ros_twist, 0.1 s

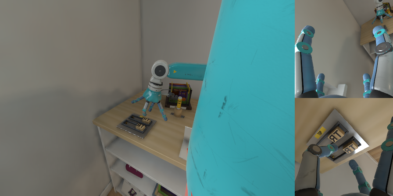R 342 -447 100, 22 8 -97, -5 100 7, 35, tips 0 -25 123, 94 0 110, 0 24 123, -94 0 110. L 410 290 410, 36 -93 -7, -92 -36 11, 126, tips 0 73 123, 73 0 123, 0 -73 123, -73 0 123. Base. Head -59 25. Camera 123 -79 376, 47 -78 -42, -86 -51 0

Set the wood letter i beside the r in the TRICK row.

right_twist: {linear: {x: -0.128, y: -0.148, z: 0.114}, angular: {x: 0.22, y: -0.91, z: 0.02}}
right_gripper: {position: 0.035}
right_thumb: {thumb_x: 0.000, thumb_y: 0.000, thumb_z: 0.000}
right_index: {index_x: 0.000, index_y: 0.000, index_z: 0.000}
right_middle: {middle_x: 0.000, middle_y: 0.000, middle_z: 0.000}
right_ring: {ring_x: 0.000, ring_y: 0.000, ring_z: 0.000}
left_twist: {linear: {x: 0.000, y: 0.000, z: 0.000}, angular: {x: 0.00, y: 0.00, z: 0.00}}
left_gripper: {position: 0.126}
left_thumb: {thumb_x: 0.000, thumb_y: 0.000, thumb_z: 0.000}
left_index: {index_x: 0.000, index_y: 0.000, index_z: 0.000}
left_middle: {middle_x: 0.000, middle_y: 0.000, middle_z: 0.000}
left_ring: {ring_x: 0.000, ring_y: 0.000, ring_z: 0.000}
cmd_vel: {linear: {x: 0.000, y: 0.000}, angular: {z: 0.00}}
head: {pan: 0.00, tilt: 0.00}
